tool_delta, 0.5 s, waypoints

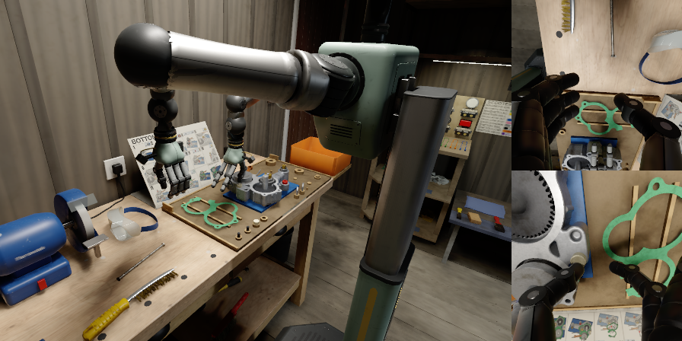R -61 509 1046, 1 100 0, -60 1 -80, 30, tips 0 -25 145, 23 101 131, 0 23 146, -23 102 130. L -237 400 760, 1 100 0, -79 1 61, 42, tips 0 31 144, 23 -30 146, 0 -29 146, -23 -29 146. Base. Camera 632, 2 40 92, 100 -4 0

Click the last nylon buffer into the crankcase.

R536516499500500488508t500496500i500503497m500504500r500502499 L500500500500500500501t500501500i500500500m500500500r500500500
